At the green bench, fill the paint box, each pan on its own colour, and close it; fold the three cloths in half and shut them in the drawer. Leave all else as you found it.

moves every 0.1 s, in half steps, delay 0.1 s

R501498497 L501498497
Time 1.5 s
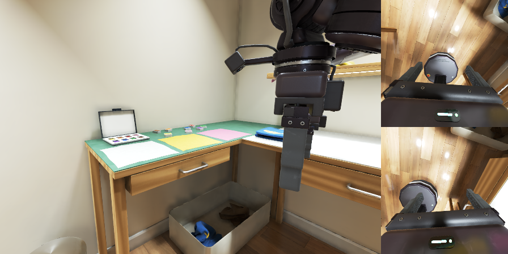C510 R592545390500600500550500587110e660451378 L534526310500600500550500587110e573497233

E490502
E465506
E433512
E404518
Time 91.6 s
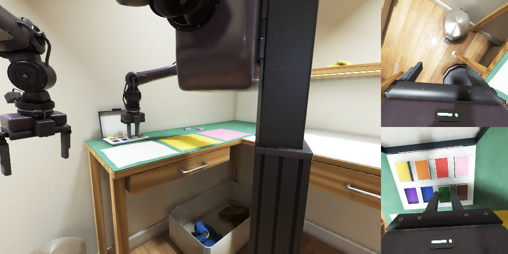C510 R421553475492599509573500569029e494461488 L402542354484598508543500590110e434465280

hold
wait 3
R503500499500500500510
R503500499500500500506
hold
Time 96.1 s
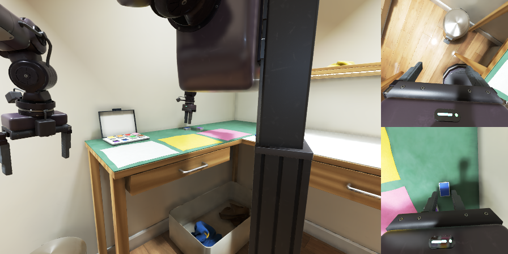C510 R491546551490599493444500583035e545453504 L402542355484598508543500590110e434465280

R499500497502500501511
R500504496
R500510496
R499518497
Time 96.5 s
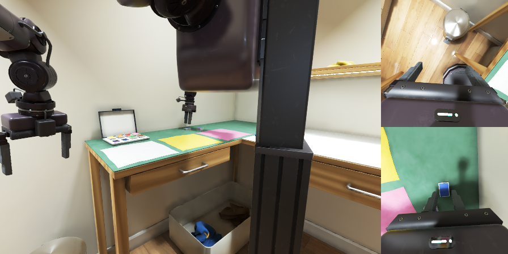C510 R491547551490599494444500583035e546453504 L402542355484598507543500590110e434465280

R498522496
R498526496
R499524497
R502520497e487504501
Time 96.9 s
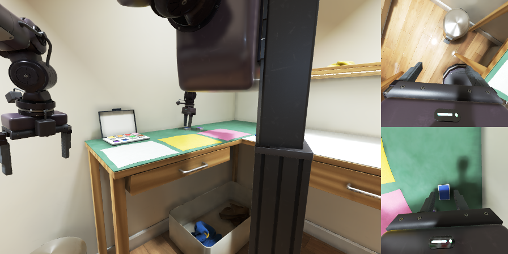C510 R491552551490599494444500583046e544455504 L402542355484598507543500590110e434465280

R502512497e489502502
R499504497e490500501
hold
hold
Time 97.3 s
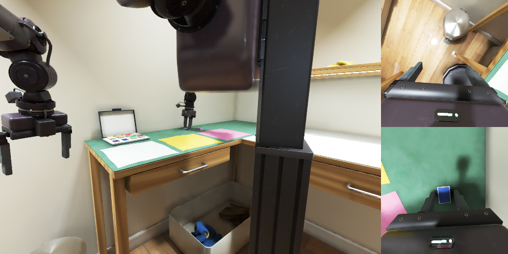C510 R491556551490599494444500583046e542455504 L402542355484598507543500590110e434466280

hold
hold
hold
R500496496
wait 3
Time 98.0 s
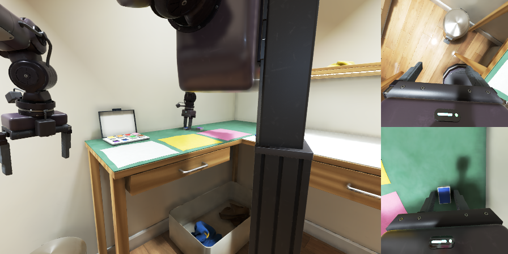C510 R491556551490599494444500583046e543455504 L402542355484598507543500590110e434466280

R502498497500500500494
hold
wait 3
R501498498500500500494
hold
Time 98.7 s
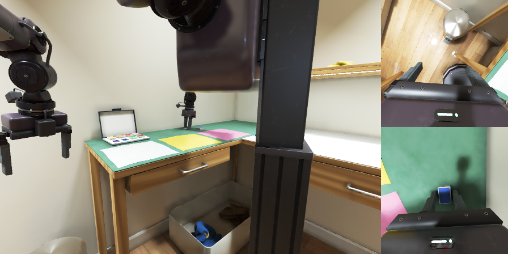C510 R491556551490599494444500583035e543455504 L402542355484598507543500590110e434466280

R499496497500500500494
hold
R501498498500500500494
R501498498
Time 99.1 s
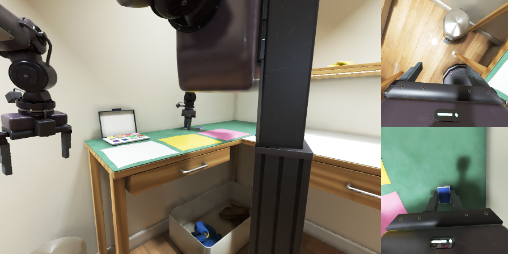C510 R491556551490599493444500583029e542455504 L402542355484598507543500590110e434466280

hold
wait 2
R503484495
R504468493
R503456492502502501500
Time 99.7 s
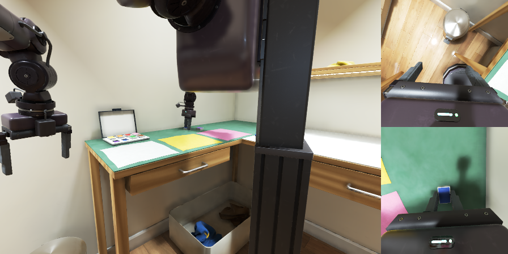C510 R491555551490599493444500583029e543454504 L402542355484598507543500590110e434466280

R500450486500504500500
R484456469500512500500
R463470450500522500500
R448484436500530500500
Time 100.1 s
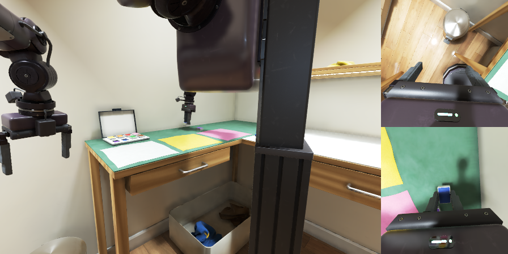C510 R489545547489599494448499585029e548452503 L402542355484598507543500590110e434466280

R437492427500534500500
R434496425499536502500
R432498424499538502500
R435498423498538499500e460496503
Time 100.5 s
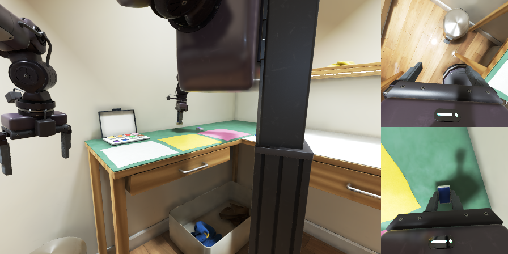C510 R476543533488599497471499596029e548452503 L402542355484598507543500590110e434466280

R435498423498538499500
R434496425499538502500
R435498423499538502500
R435496423500538500500
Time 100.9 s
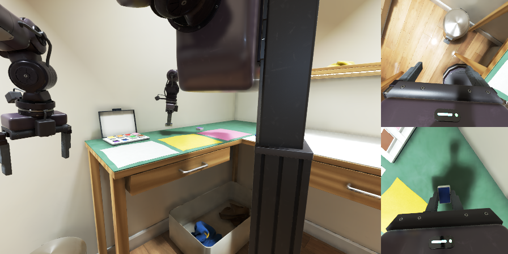C510 R461543516488599500500500600029e539452504 L402542355484598507543500590110e434466280

R437498424500538500500
R437498424500538500500e424500489
R435498423500538500500
R434496425499538502500
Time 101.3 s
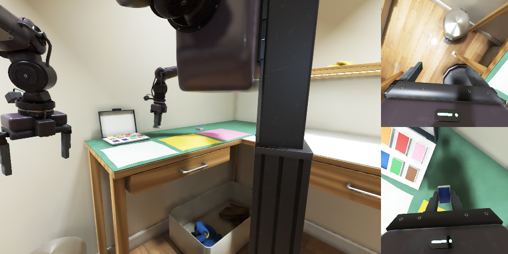C510 R446543499489599504529500596029e525453503 L402542355484598507543500590110e434466280

R437496424499538502500
R437496424500536500500
R437498427500536500500
R440502431500534500500
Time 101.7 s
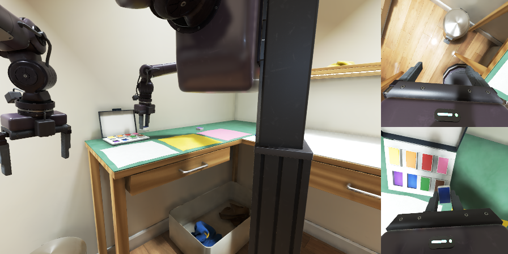C510 R431543483490599507555500584029e507455497 L402542355484598508543500590110e434466280

R444506439500530500500e423506449
R451514457500520500500
R458522473501508503500
R470526483
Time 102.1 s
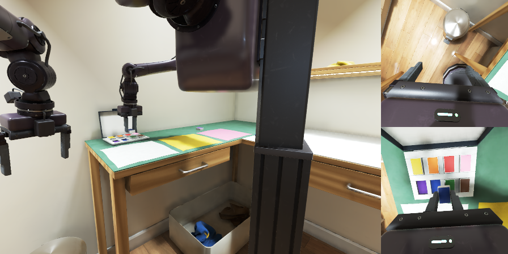C510 R418544470492599509572499570029e491457487 L401542354484598508543500590110e434465280

R481520493
R490508496
hold
R503498499
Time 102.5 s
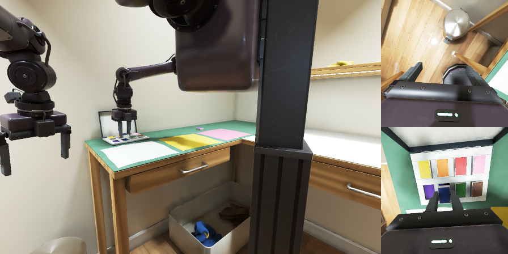C510 R413549467492599509572500569029e486460482 L402542354484598508543500590110e434465280

R504498500500502500500
hold
hold
hold
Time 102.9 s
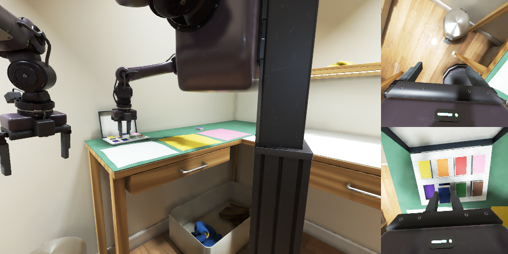C510 R413549467492599509573500569029e486460482 L402542354484598508543500590110e434465280

hold
R503500502
hold
hold
R503498502
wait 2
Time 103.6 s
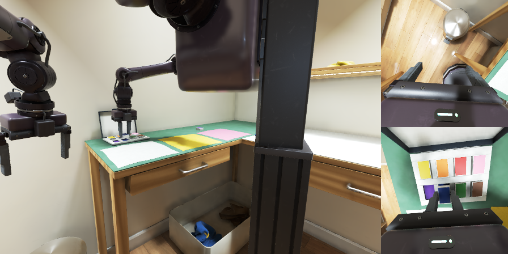C510 R413549467492599509573500569029e486460482 L402542354484598508543500590110e434465280

R502504501
R502510501498500499500
R502510501
R502508501
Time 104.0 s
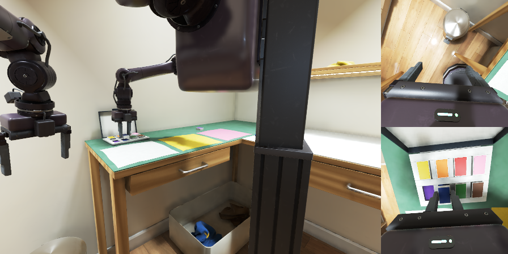C510 R413550468492599509573500569029e486460482 L402542354484598508543500590110e434465280

R504508500
R504506500
R502504501
R502506501
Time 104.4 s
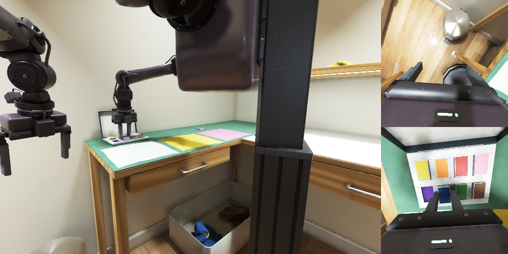C510 R413552468492599508573500569029e486461481 L402542354484598508543500590110e434465280

R504506500
R504504500
hold
hold
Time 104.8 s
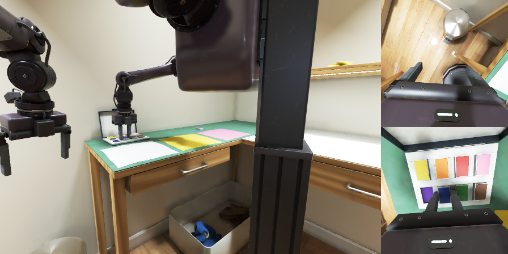C510 R413554468492599509573500569029e486462481 L402542354484598508543500590110e434465280

R502500501500500500510
R502500501500500500506
hold
hold
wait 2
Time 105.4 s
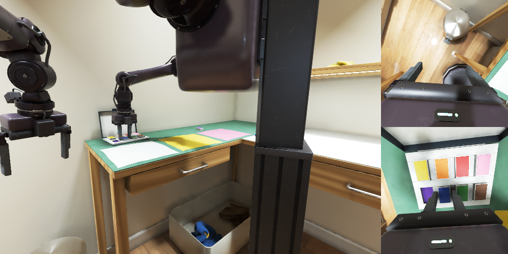C510 R413554468492599508573500569035e486462481 L402542354484598508543500590110e434465280

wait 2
R504486500
R504468500
R508454505
R520452513
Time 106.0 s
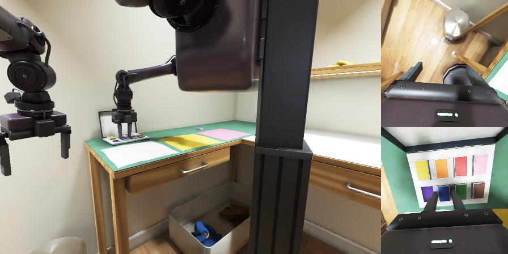C510 R413551468492599509573500569035e486461482 L401542354484598508543500590110e434465280

R545466533
R569484551501500503500e562486551
R583494563
R587496565
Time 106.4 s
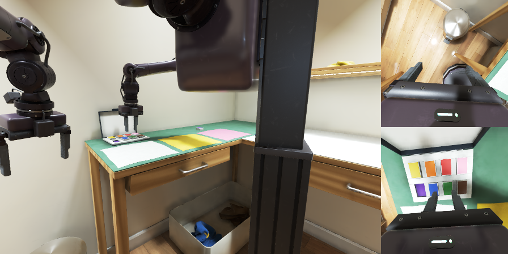C510 R422544474491599509573500569035e496457490 L401542354484598508543500590110e434465280

R587498565
R585500564502500501500
R585500564
R587498565e584488520
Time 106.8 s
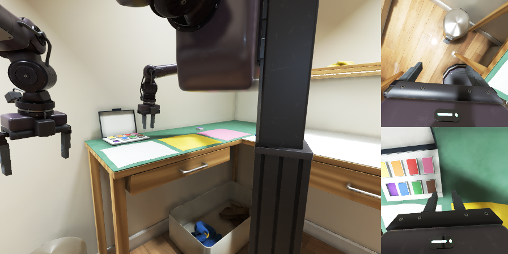C510 R441543489490599510573501569035e517456500 L402542355484598508543500590110e434465280

R587498565
R585498564502500501500
R585500564
R585498564
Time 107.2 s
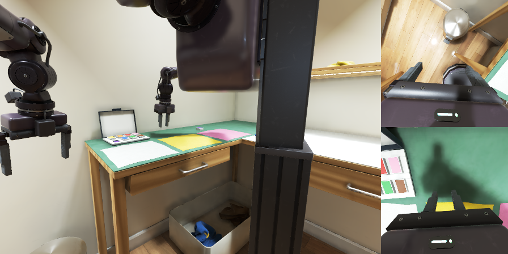C510 R460543503490599510573501569035e537454504 L402542355484598508543500590110e434465280

R583496563502500501500
R585498564
R585498564
R585498564502500501500
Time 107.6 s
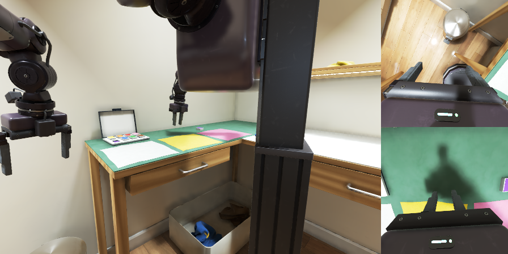C510 R479543518489599511572500569035e556453502 L402542355484598508543500590110e434465280

R585498564
R583498563
R583498563503500499500
R579500562
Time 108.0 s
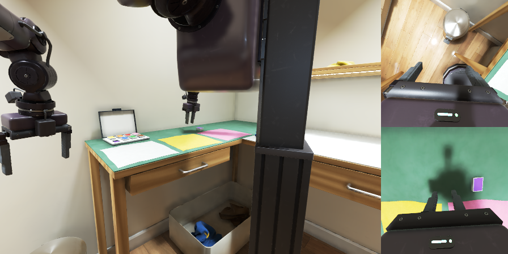C510 R497543532488599512572500569035e570452497 L402542355484598508543500590110e434466280

R561506560502500501500
R541512555
R526512545
R516510531
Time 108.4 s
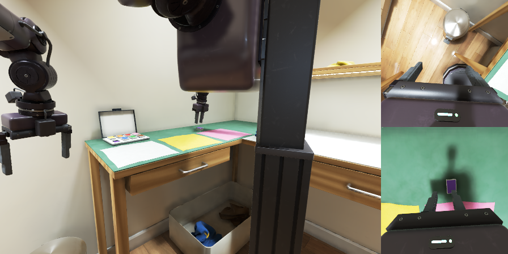C510 R511545546488598512572500569035e575451495 L402542355484598508543500590110e434466280

R508504514
hold
hold
R502498497
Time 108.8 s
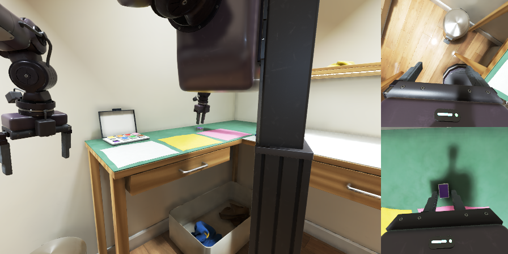C510 R513546551488598513572500569035e573451496 L402542355484598507543500590110e434466280

R501500498500500500511
R501504498
R499510497
R499518494
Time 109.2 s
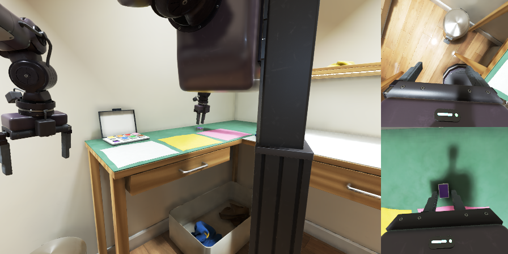C510 R513547551488599512572500569041e573451496 L402542355484598507543500590110e434466280

R499522494
R502524497
R502524497
R500520496
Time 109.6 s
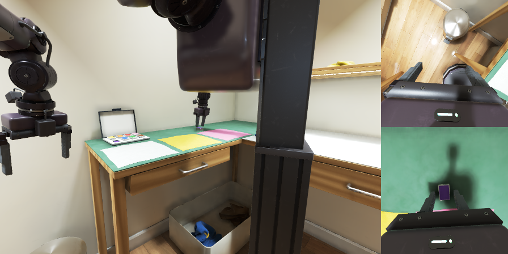C510 R513552550488599512572500569046e571452496 L402542355484598507543500590110e434466280

R499514497
hold
hold
hold
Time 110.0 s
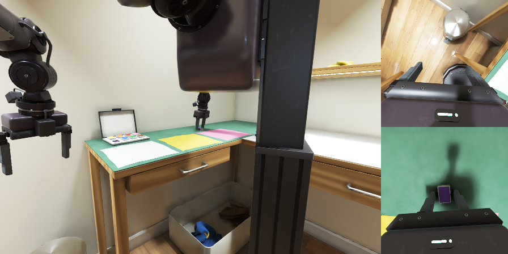C510 R513556550488599512572500569046e570452497 L402542355484598507543500590110e434466280

hold
hold
R500496496
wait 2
R499498497
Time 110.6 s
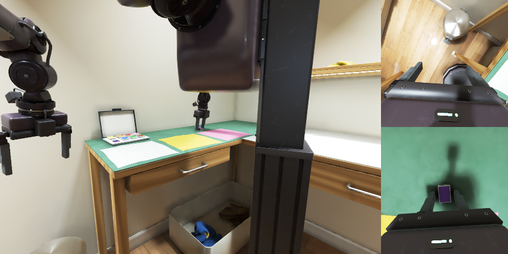C510 R513555550488598513572500569046e570452497 L402542355484598507543500590110e434466280

hold
R499498497500502500494
hold
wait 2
R502498497500500500494
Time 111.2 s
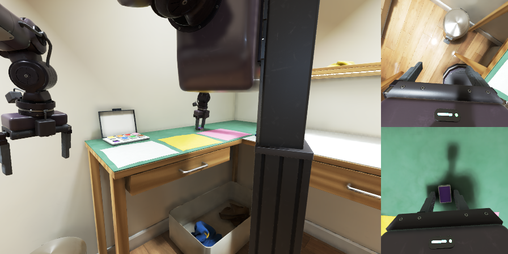C510 R512555550488599513573500568040e570452497 L402542355484598507543500590110e434466280

hold
R501498498500500500494
hold
R501498498502500501494
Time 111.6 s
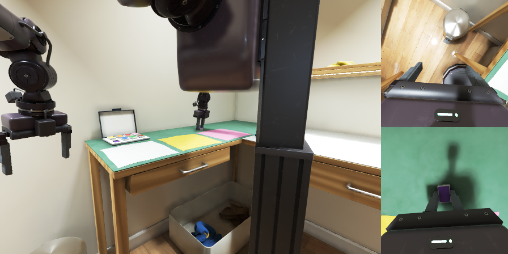C510 R513555550488599512573500568030e570452497 L402542355484598507543500590110e434466280

hold
hold
hold
R502484497
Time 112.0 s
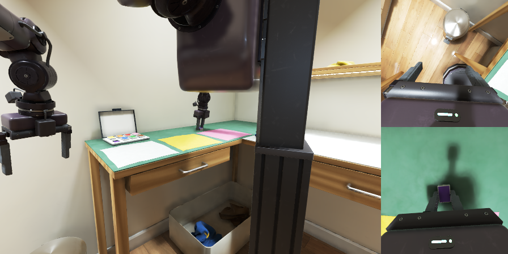C510 R512555550488598513573500568029e571452497 L402542355484598507543500590110e434466280

R503470495
R501456491
R499450487
R479458473
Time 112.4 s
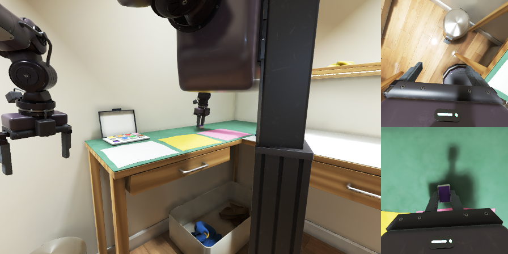C510 R513550549488598513573500569029e573451496 L402542355484598507543500590110e434466280

R459470457
R438484444
R428494435
R422498432
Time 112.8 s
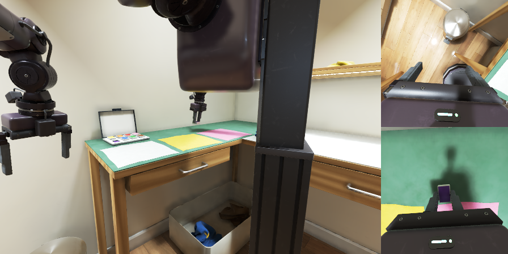C510 R504543541488598513573500568029e573451496 L402542355484598507543500590110e434466280

R423498432
R424498430498498499500
R422498429e437504521 Le499504502
R422496432e431500520
